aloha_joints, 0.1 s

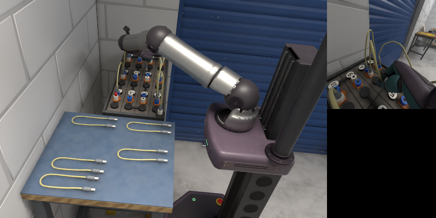R joints 29 74 -36 51 -21 57 140, 442 -599 84, 12 -52 -84, -92 -37 10, 0, tips 13 43 125, 17 51 126, 7 43 65, -10 41 58, -21 40 52. Torso joints 717. Base. Camera 332 763 792, -2 -79 -61, -100 -5 9
[0.510, 1.288, -0.625, 0.884, -0.374, 0.993, 2.441, 0.00, 0.013, 0.043, 0.125, 0.017, 0.051, 0.126, 0.007, 0.043, 0.065, -0.010, 0.041, 0.058, -0.021, 0.040, 0.052, 0.717, 0.000, 0.000, 0.000]

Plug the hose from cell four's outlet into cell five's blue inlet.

[0.549, 1.356, -0.614, 0.757, -0.362, 1.040, 2.428, 0.00, 0.018, 0.072, 0.112, 0.022, 0.023, 0.111, 0.007, 0.044, 0.063, -0.010, 0.041, 0.057, -0.021, 0.040, 0.052, 0.717, 0.000, 0.000, 0.000]
